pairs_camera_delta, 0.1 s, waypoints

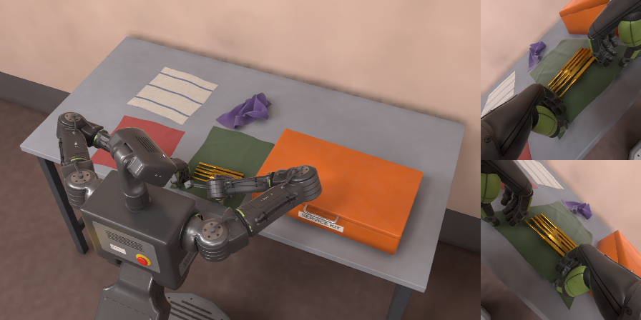R -61 135 1968, 3 64 77, 20 -76 62, 14, tips 14 31 124, 21 62 125, 4 59 125, -13 58 122, -28 61 110. L -214 86 2018, 8 67 74, -64 60 -48, 14, tips 15 -31 125, 21 -61 125, 4 -59 126, -12 -60 122, -28 -62 109. Base. Camera 1562, -2 -67 -74

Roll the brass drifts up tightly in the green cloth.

R: position x=+1 y=-1 z=+4 rotation rx=-0.6 ry=+0.0 rz=+0.1 grip=-10 thumb thumb_x=+1 thumb_y=+5 thumb_z=+0 index index_x=+0 index_y=-6 index_z=+0 middle middle_x=+0 middle_y=-6 middle_z=+0 ring ring_x=+0 ring_y=-8 ring_z=-1 little little_x=+0 little_y=-8 little_z=+0 | L: position x=+2 y=-1 z=+4 rotation rx=-0.7 ry=-0.3 rz=+0.2 grip=-12 thumb thumb_x=+0 thumb_y=-6 thumb_z=+0 index index_x=+0 index_y=+6 index_z=+0 middle middle_x=+0 middle_y=+7 middle_z=+0 ring ring_x=+0 ring_y=+6 ring_z=+0 little little_x=+0 little_y=+6 little_z=+0 | base forward=+0 left=+0 turn_left=-0.1
